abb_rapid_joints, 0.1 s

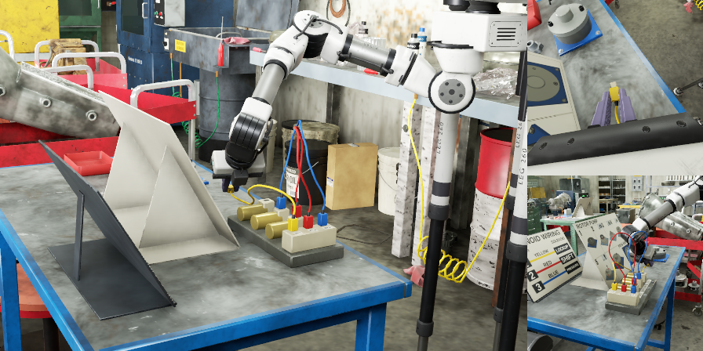R joints 35 111 -122 96 -91 96 152, 749 -113 57, -10 -68 -72, -99 15 0, 15. Torso joints 684. Base. Camera 1314 1380 527, -38 -88 -27, -92 39 3
MoveAbsJ [34.9,111.3,-122.0,95.5,-90.9,96.3,152.0], vmax, fine, tool0;
g_MoveTo 15.0;
Set_torso [683.5];
Set_base [0.0,0.0,0.0];

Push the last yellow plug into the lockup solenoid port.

MoveAbsJ [35.9,111.9,-121.1,97.0,-91.0,95.4,152.4], vmax, fine, tool0;
g_MoveTo 7.0;
Set_base [0.0,-0.2,0.0];
